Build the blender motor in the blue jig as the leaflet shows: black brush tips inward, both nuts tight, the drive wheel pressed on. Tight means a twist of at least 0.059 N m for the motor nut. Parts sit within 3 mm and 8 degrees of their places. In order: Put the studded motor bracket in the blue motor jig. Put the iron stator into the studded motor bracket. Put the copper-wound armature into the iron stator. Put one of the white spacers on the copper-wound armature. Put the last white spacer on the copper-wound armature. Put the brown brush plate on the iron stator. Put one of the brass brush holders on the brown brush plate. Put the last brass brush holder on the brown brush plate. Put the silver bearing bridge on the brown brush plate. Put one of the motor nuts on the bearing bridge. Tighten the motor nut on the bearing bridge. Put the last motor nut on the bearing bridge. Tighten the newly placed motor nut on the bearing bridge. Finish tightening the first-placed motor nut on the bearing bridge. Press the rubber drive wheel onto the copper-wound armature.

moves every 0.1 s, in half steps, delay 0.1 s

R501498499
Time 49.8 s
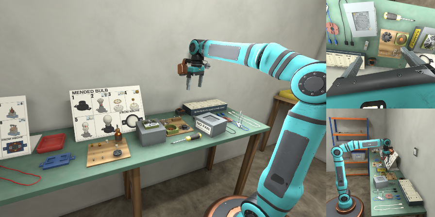C522 R550560478500600500428500431110

E490506
E468518
E444531
E434537
E447530
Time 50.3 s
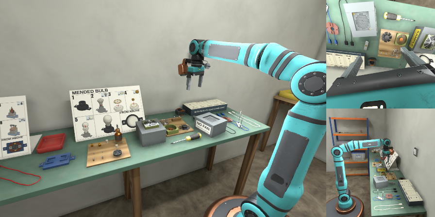C522 R550560478500600500428500431110

hold
hold
hold
hold
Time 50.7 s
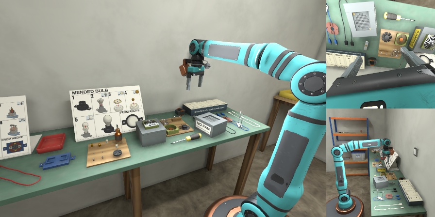C522 R550560478500600500428500431110

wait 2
R514498500507498504500
R531500505516494507500
R560500510533488512500
R588504516545484516478
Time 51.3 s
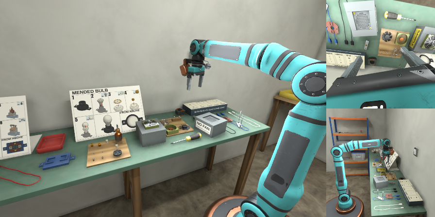C522 R552560478499600502428501430110

R619510523554476517500
R647518526558472514500
R664530526547468504500
R674544522534466494500
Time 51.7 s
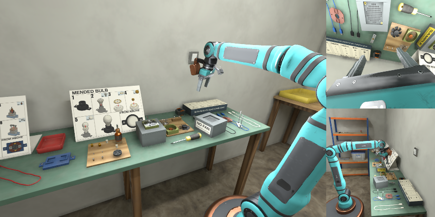C522 R566562481489596524435512425088

R676552518522466483500
R678560516515466479500
R679560515511466476500
R679562514507466477500
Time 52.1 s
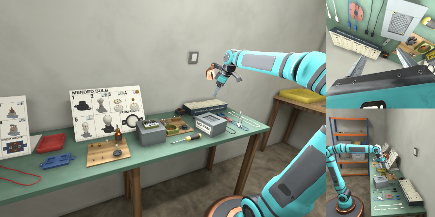C522 R594570485488592537452527416088

R678564513503468480500
R674568513498468487500
R662572509488472503500
R649576506479476518500
